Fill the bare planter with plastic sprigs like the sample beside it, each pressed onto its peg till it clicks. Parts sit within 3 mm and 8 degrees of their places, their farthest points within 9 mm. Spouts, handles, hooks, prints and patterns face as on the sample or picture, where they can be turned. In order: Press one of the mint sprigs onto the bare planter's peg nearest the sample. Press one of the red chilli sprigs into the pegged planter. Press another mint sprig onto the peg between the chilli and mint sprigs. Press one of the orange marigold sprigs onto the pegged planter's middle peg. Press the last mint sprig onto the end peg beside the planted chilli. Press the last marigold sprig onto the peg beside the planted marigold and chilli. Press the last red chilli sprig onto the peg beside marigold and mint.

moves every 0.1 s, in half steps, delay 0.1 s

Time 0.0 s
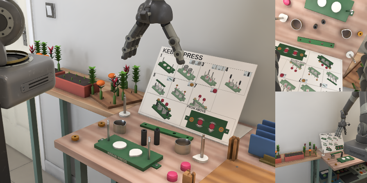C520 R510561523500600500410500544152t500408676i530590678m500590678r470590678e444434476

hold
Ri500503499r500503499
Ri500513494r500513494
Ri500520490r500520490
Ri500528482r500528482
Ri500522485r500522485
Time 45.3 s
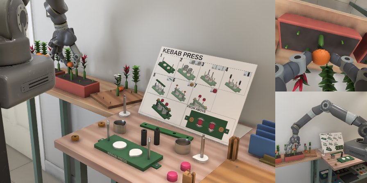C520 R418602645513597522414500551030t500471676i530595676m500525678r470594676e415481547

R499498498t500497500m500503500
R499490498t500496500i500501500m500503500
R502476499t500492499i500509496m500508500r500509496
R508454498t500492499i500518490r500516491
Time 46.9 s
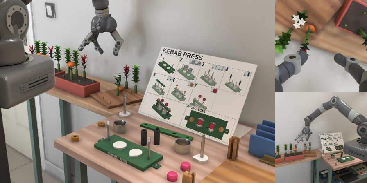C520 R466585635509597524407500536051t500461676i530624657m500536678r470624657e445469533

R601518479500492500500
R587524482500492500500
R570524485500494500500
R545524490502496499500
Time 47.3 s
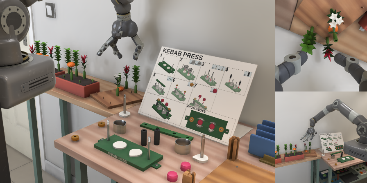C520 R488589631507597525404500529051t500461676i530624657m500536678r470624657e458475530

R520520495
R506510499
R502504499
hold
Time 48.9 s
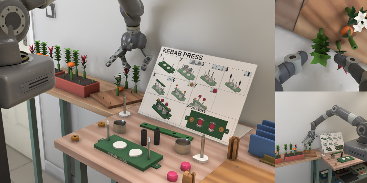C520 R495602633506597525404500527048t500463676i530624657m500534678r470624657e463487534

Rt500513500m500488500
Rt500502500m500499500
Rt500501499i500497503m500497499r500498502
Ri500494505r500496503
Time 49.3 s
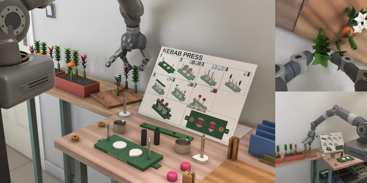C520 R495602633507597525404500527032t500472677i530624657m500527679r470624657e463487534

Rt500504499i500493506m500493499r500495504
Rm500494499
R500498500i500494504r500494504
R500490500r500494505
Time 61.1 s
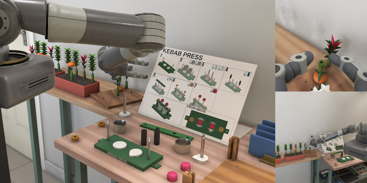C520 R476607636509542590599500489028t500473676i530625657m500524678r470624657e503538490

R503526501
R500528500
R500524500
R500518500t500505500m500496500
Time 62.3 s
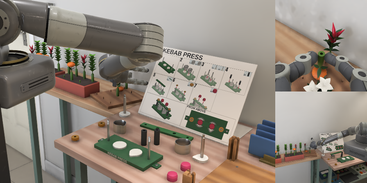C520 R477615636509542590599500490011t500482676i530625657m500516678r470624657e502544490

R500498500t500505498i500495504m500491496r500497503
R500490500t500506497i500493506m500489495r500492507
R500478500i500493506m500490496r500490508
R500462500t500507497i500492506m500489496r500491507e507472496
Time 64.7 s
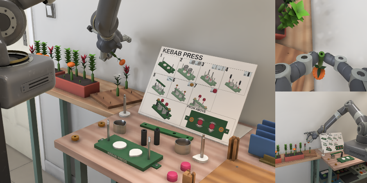C520 R467585628503561579553432551006t500484675i530595676m500513678r470595676e481473504

R496502481491476473500
R495502480490476475500
R496504477490474475500
R499504475492474474500
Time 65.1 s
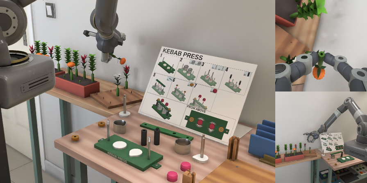C520 R466585623501566575527427563006t500484675i530595676m500513678r470595676e476467505

R500504477493474476500
R500506477491474477500
R501506474491474477500
R499506475493474476500
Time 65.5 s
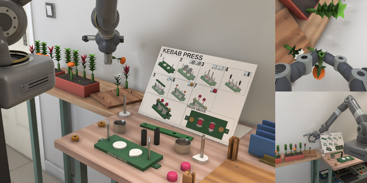C520 R466586618499570571499429570006t500484675i530595676m500513678r470595676e473463504

R501508474493472476500
R502508476491472477500
R502508476492472479500
R502508476494472478500
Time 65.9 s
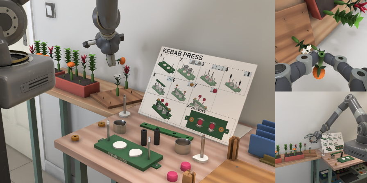C520 R467588612497574567471435570006t500484675i530595676m500513678r470595676e471460503

R505508476494472478500
R503510477492472479500
R504510479493470481500
R503510482493470481500
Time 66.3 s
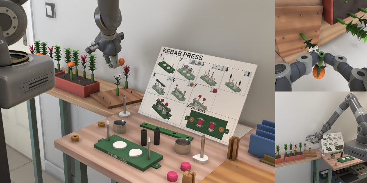C520 R467590607496578563446446564006t500484675i530595676m500513678r470595676e470459502

R505512481495470480500
R502514480495470480500
R504518479494470482500
R506520478494470482500
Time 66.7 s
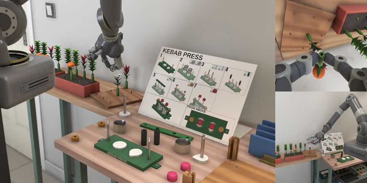C520 R468593602494581558424458550006t500484675i530595676m500513678r470595676e472460500

R507522480494470482500
R505524481494468482500
R506526483494468482500
R509528483495468484500
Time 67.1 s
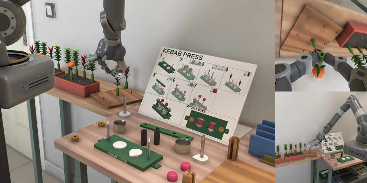C520 R469598597492584553409472531006t500484675i530595676m500513678r470595676e476463498

R507528484495468484500
R506528487497468483500
R506528490497468483500
R508532493496466486500e523532500
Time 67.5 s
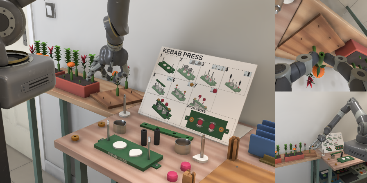C520 R471605594490587548401485507006t500484675i530595676m500513678r470595676e481468498

R510534497496466486500e526536501
R509540499496468486500
R508544502497472488500
R506546503498478492500
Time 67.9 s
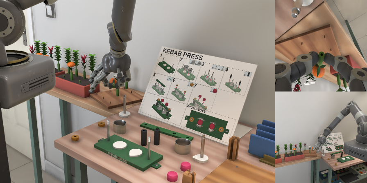C520 R473613593488590543402496481006t500484675i530595676m500513678r470595676e487476498

R506544503497486495500
R506534503
R504522502
R501510502502500499500
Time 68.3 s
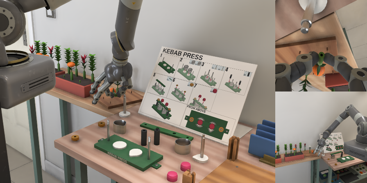C520 R474622594487591540405500470006t500484675i530595676m500513678r470595676e490485501

hold
hold
hold
R500506500
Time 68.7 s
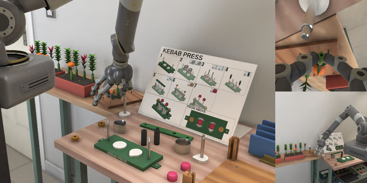C520 R474624594487591540405500470006t500484675i530595676m500513678r470595676e490485502

R502512499
R500516500
R500516500
R500516500
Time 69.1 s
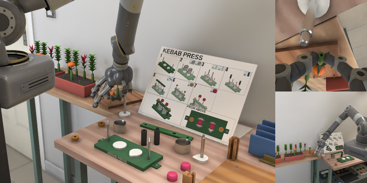C520 R474626594487591540405500470006t500484675i530595676m500513678r470595676e490487503

R503512501
R503506501
R500502500t500505498m500493497
R499500498498500501500t500502499m500498499
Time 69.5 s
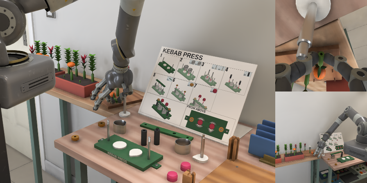C520 R475629594487591540405500470006t500484675i530595676m500513678r470595676e490489505

Rt500499500m500501500
R500500500t500498500m500502500
Rt500496500m500503500
Rt500495500m500504500
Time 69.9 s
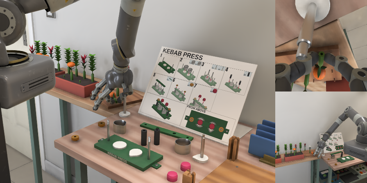C520 R474629594487591540405500470009t500483676i530595676m500515678r470595676e491489504

Rt500490500i500514493m500510500r500514493
Ri500520489r500520489
Ri500517490r500517490
Ri500515489r500518488
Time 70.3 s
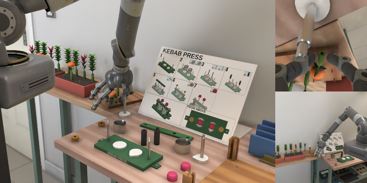C520 R474629594487591540405500470024t500475676i530605671m500523678r470605671e491489504

Ri500512491
Rr500510493
R500498500t500495500i500506496m500504500
R500492500t500490500m500509500r500502498
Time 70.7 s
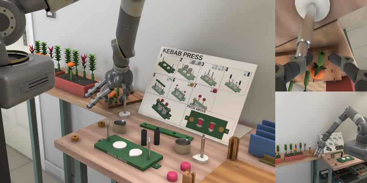C520 R474629594487591540405500470030t500472676i530622659m500526678r470622659e491489504

R500482500t500491500i500501499
R499468503497500499500
R497458511495500499500i500502498
R493464525485500495500
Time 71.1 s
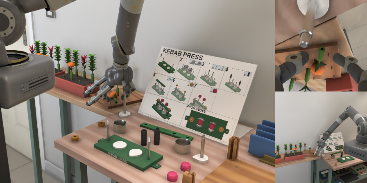C520 R474625594487591539405500470047t500464676i530622659m500534678r470624657e490487503

R489476537474500492500
R486490543469500490500
R485498546469500490500
R486502543469500490500
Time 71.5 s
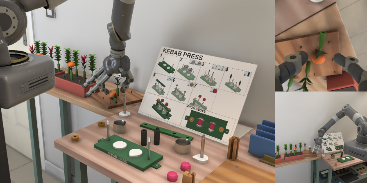C520 R472619600492597524405500470048t500463676i530622659m500535678r470624657e484485512

R486502540471500489500i500503497
R488502532477500492500
R491502521485500495500
R499500510
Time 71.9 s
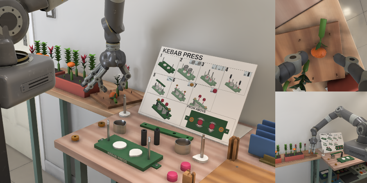C520 R470620609498600503405499469048t500463676i530622659m500535678r470624657e473491527

R499500503
R500500500499500498500
hold
R498500501
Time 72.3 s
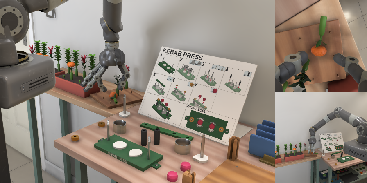C520 R469620610500600500405500470048t500463676i530622659m500535678r470624657e471492530

hold
hold
R502506499500504500500
R503512501501508502500
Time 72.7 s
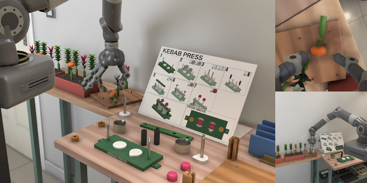C520 R469620610500600500405500470048t500463676i530622659m500535678r470624657e471492530

R503520501501510502500
R504524500500510500500
R503524501
R501522502502504499500
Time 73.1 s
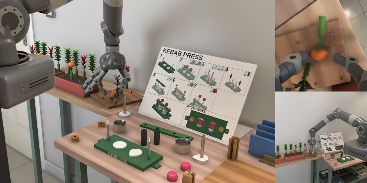C520 R470624610499600500403499477048t500463676i530622659m500535678r470624657e471495531

R502518499
R502512499t500504500i500503498m500496500
R500508500t500512500m500488500
Rm500488500
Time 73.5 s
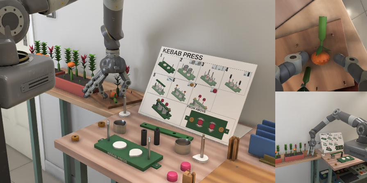C520 R470628610500600500402500478046t500464676i530623658m500533678r470624657e471497532

Rt500512500m500488500
Rt500500499m500499499
Rt500500499i500496503m500497498r500496503
Ri500494505r500494505
